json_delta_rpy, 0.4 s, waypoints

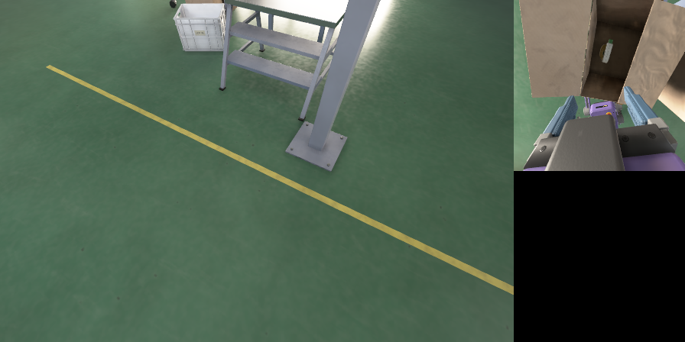R 568 -60 864, 1 -1 -100, -2 -100 0, 88. Base. Camera 1641 -3941 1442, -9 53 -85, 99 13 -3

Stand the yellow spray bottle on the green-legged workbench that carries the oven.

{"arm": {"position": {"x": 26.0, "y": -25.6, "z": -28.6}, "rotation": {"roll": -0.4, "pitch": -4.7, "yaw": -12.0}, "grip": 0.66}}
